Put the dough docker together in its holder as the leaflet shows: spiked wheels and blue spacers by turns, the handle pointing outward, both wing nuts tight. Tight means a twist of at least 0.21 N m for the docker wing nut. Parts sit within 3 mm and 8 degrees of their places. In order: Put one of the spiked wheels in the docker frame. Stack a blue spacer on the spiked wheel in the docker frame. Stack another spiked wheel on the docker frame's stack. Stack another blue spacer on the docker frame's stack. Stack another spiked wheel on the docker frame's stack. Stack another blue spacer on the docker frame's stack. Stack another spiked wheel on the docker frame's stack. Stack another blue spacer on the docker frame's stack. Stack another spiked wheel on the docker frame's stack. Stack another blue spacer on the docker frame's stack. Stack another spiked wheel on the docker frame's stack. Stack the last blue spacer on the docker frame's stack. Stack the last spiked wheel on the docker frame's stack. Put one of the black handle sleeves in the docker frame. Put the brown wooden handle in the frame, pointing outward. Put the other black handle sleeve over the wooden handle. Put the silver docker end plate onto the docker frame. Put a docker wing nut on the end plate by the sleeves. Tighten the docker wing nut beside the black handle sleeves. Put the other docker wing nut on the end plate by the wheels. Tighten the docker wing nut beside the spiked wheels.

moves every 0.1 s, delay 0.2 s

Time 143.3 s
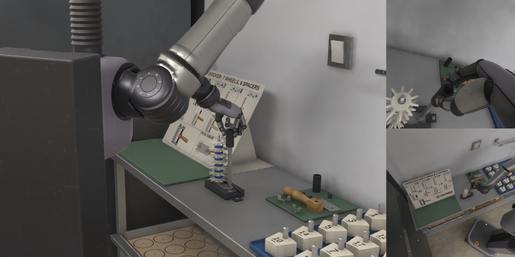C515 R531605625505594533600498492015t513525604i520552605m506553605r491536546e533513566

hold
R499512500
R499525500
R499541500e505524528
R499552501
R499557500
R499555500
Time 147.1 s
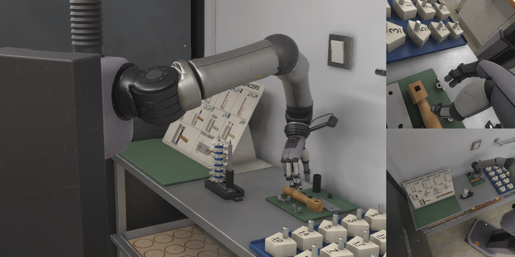C515 R575630599526596494441511420040t513513604i520566605m506565605r491534555e552545566

R511513495
hold
R501502499
hold
hold
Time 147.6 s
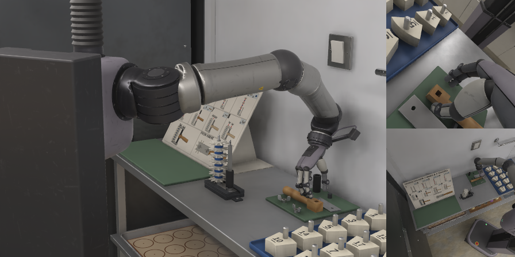C515 R584635595523597487415513449040t513513604i520566605m506565605r491534555e554553565

hold
R497506499500502500500
R496514499
R496520499500502500500
R497520500
R498514500
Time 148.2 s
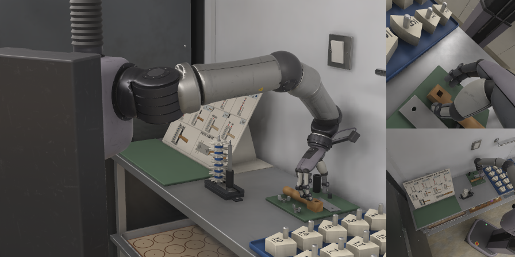C515 R584637595523597487414513450040t513513604i520566605m506565605r491534555e554554566

hold
hold
hold
hold
Rt500505500i500495500m500495500
